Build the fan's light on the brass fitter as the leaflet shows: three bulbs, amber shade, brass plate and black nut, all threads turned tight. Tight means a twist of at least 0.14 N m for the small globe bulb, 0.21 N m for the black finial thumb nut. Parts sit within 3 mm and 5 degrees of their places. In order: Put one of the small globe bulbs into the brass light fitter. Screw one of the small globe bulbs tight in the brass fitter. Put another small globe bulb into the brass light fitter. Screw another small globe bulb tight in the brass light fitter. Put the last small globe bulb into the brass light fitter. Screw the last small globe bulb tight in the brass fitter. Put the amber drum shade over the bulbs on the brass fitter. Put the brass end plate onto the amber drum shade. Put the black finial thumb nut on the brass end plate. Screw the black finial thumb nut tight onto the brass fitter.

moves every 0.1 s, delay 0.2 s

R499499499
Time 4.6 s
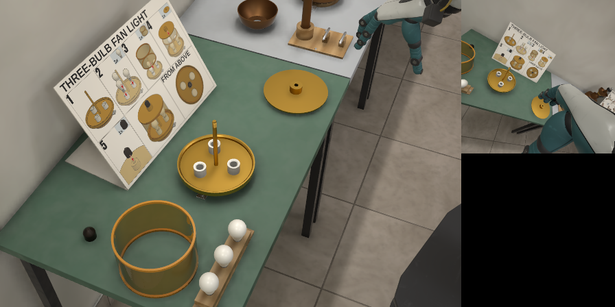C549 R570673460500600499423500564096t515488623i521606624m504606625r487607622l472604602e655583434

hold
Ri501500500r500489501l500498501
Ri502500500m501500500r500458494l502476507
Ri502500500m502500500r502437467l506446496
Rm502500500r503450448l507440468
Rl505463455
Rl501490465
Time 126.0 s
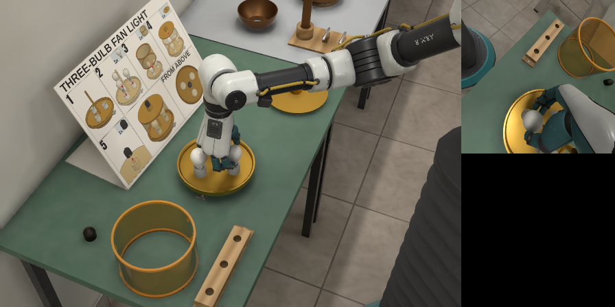C549 R499756476521588543472547417040t517520625i524574625m506575625r491542556l478542551e571698484

R506498499500449500500r499498506l501498505
R506498501500448500500t499499500l500499503
R505499502500449499500t499500500l500498505
R505499502500449499500r500500502l500499504
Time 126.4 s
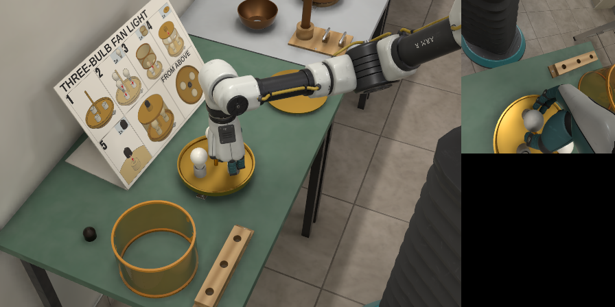C549 R499755475488588546532547418042t516518625i524575625m506575625r490541560l479540554e572700483

R504498503500450500500r500500502l501499503
R504498504500449500500r500500502
R503498504500449499500r500500502l501500501
R501499504500449499500r500500502l500500501
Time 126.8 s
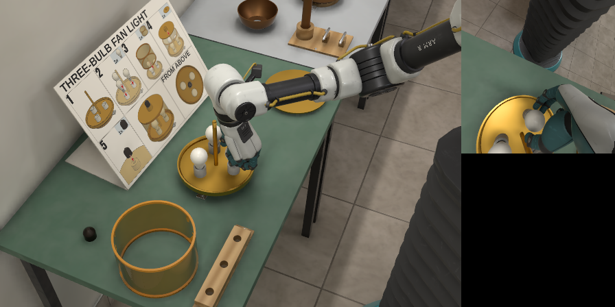C549 R500755476460588526579547461042t516518625i524576625m506575625r490540564l479539558e576702483

R501499504500453500500
R501498502500470500500
R501498500500488500500
R500498499500498500500
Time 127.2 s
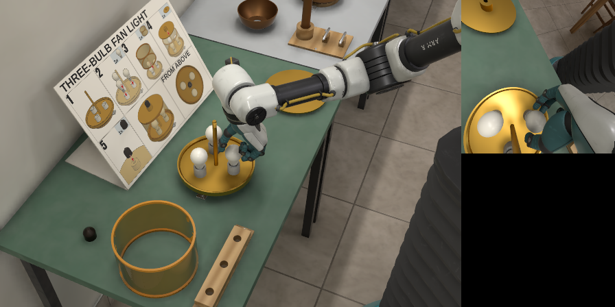C549 R500755477453588495586547520042t516518625i524576625m506575625r490540566l478539559e579702486

hold
Rt499506500i500495500m500495500
R500499499
Rt500506500i500495500m500495500
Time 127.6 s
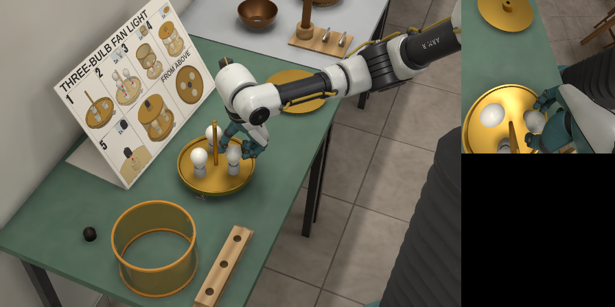C549 R500755477454588492585547524040t515519625i524574625m506574625r490540566l478539559e579701486

Rt500501500i500499500m500499500
Rt501510498i499496499m500495498r500500499l501500499
Rt501518495i499492498m500491497r500500497l501500497
R500498498500503500500t502524493i499489497m500488496
R500498497500520500500r500500497l501500497
R500499495500539500500t502523493i498488497m500487496r500500497l501500498
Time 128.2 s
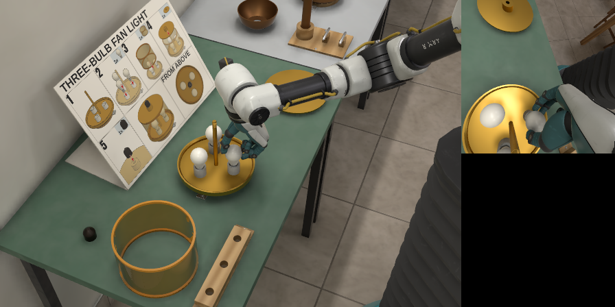C549 R500755477454588493585547524033t515524624i524571625m506572625r490540564l479539558e579702486

R500499494501549500500t502519495i498490498m500489497l500500498
R498498493501551501500t502521494i498489498m500488496r500500497l500500498
R497499494500551501500t502523493i499488497m499487496l500500498
R496499495500551501500t501520494i499489497m499488496r500501497l500501498
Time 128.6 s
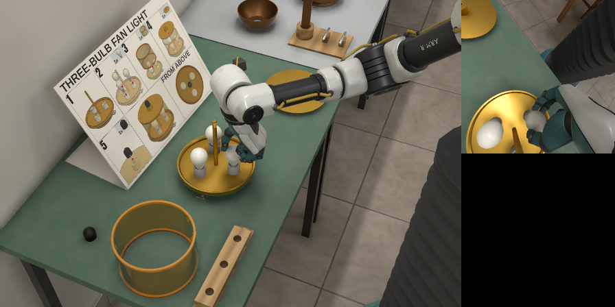C549 R500756476457588519585546475033t515524624i524571625m506572625r490540561l479539555e575702482

R495498496500551501500t501522493i498488497m499487496l500501498
R494498496500551501500
R494498497500551501500r500501499l500501499
R493498498500550501500t500523493l500501499
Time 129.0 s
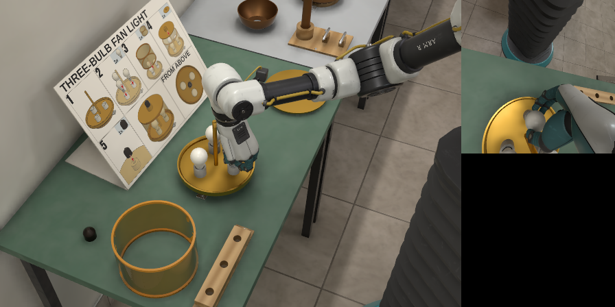C549 R500756476482588544545547424032t516524624i524571625m506572625r490541557l478540552e572700482

R493498500501550501500
R493498501501547502500t499523493m500489496r499501499l500501499
R495498501501530502500
R496498500500512501500
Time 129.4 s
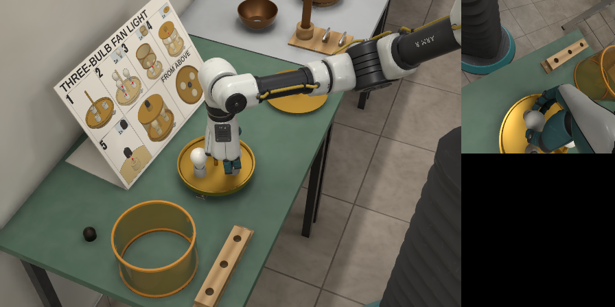C549 R500756475516588545483547414032t517524624i524571625m506571625r490542557l478541551e571698484

R497498500
hold
R498498500501499501500t498518496i499492499m500492498r500501500
Rt499506499i500497500m500497500
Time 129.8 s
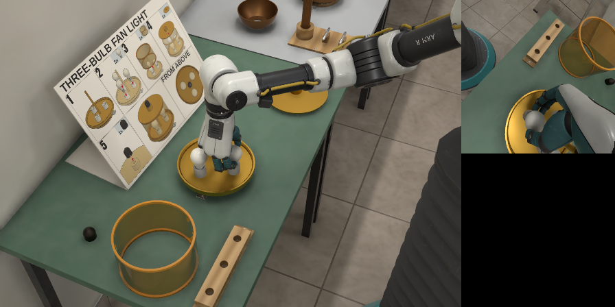C549 R500756475524588541467547418032t517523624i524570625m506571625r490542556l478542551e572698485

R498498500501499501500t500499500i500501500m500501500r500499500
R498498500t500497500i500503500m500503500r500499500
R499498500501496500500t499497500i499504500m500504500
R502498499500479500500m500503500
R505498499500460500500m500501500
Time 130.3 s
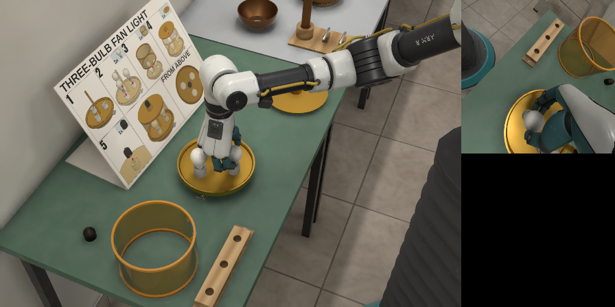C549 R499756475523588542467547418038t518520625i524573626m507573625r490542556l478542551e571698485

R506498499500451500500t499498500r500500503l501499503
R506499499500450500500t499499500
R506498500500449500500r500500503l500499503
R505498501500449500500r500500503l500499504
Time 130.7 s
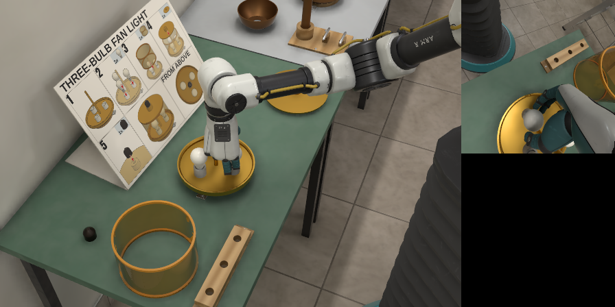C549 R499756476492588547524547415042t516518625i524575626m507575625r490542558l478541553e572700483

R505499503500449499500l501498503
R504499503500449499500r500500502l500500501
R503498503500450500500r500499501l500500501
R503498504500449500500r500499501
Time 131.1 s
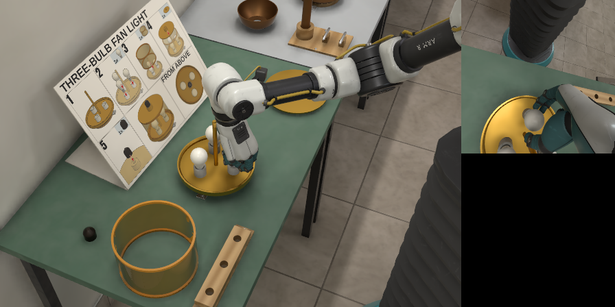C549 R500756476463588529575547454043t516518625i524575626m507575625r490542561l478540556e574701482

R502499505500449500500
R501499504500453499500l501500500
R500498502500470500500
R500498500500489500500t499500500r500500502l501500501
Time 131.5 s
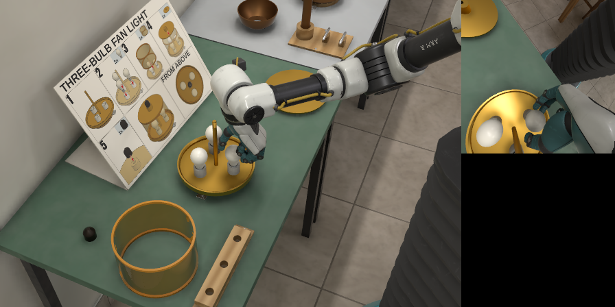C549 R500756477453588501588547508043t516518625i524575626m507575625r490541562l478540557e578702485

hold
Rr500500502l500500502
Rt500506500i500494500m500495500r500500502l500499502
hold
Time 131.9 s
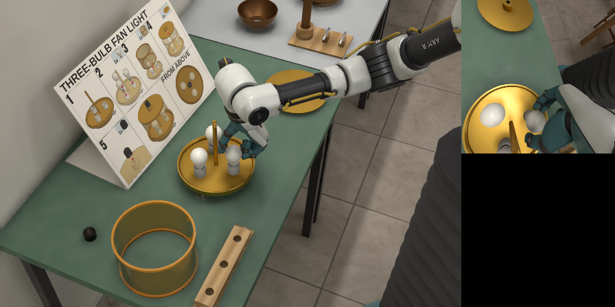C549 R500756477454588492585547524043t515518625i524575626m507575625r490541564l479540558e579702486

R501499499500499500500t500506500i500497500m499500500
Rt500501499i500498499m500499499
Rt500512497i499493498m500493498r500500499l500501499
Rt501521495i499488498m500489497r500500497l501500497
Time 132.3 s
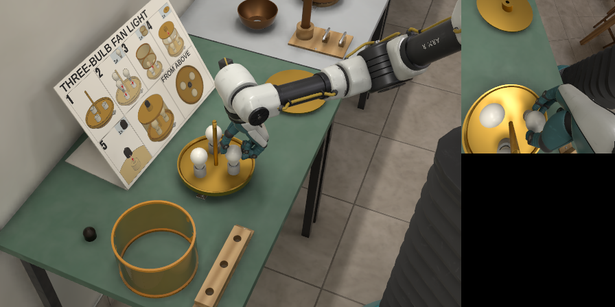C549 R500756477454588492585546525036t515522625i524572626m506574626r490540566l479539560e579702486

R500498499500504500500t501521495i499488498m499489497l501501497
R500498497501519500500r500500497
R500498495501536500500i498489497r500500497l501500498
R500498494500545501500t503522494i498489497m500488497l500500498
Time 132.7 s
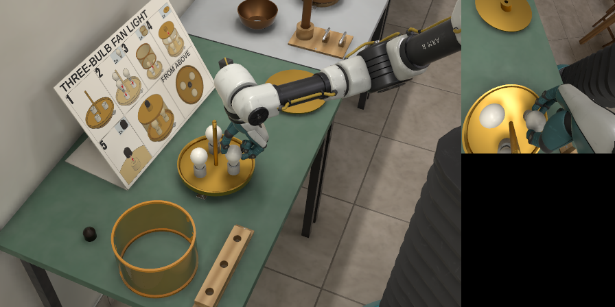C549 R500756477454589498587546515033t514524624i524570626m506573625r490540563l479540557e578702485

R499499494500547501500t503525492i498487496m500487496r500500497l500500498
R498499494500547500500t503527491i498485496m500486495l500500498
R496498494500546500500t504528491m500485495r500501497l500501498
R495498494500546501500l500501498
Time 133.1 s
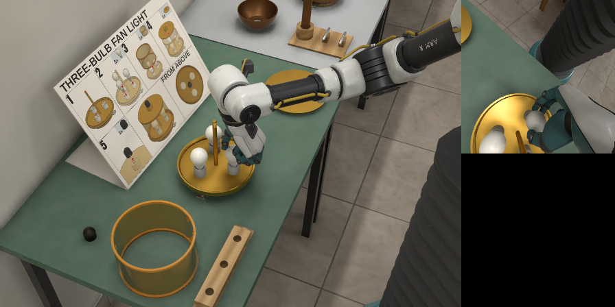C549 R501756477462588528578546458032t513524624i525570625m506573625r490540559l479540554e575702482

R495498494500547502500t507528491m499484495r500501498l500501498
R494499496500545502500
R494499497500542501500t511528491r500501499l500501499
R494498498500540501500t513528491i496485496
